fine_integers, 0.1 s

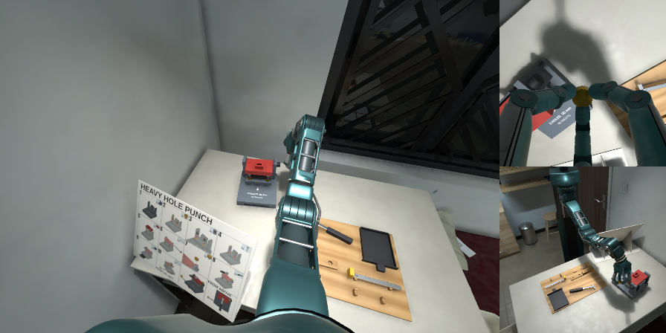R 669 216 180, 8 -3 -100, -70 -71 -3, 18, tips 0 -18 152, 15 9 152, -15 9 152. Base. Head 34 46. Camera 97 46 742, 58 39 -71, 56 -83 0
66913,21605,17951,-29020,11883,-1319,1829,0,-1785,15179,1476,852,15177,-1511,872,15178,0,0,0,5960,7944

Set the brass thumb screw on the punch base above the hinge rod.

67732,26866,17573,-29011,11579,-1744,353,0,-905,14777,228,161,14499,-261,180,14498,0,0,-1,5957,7944
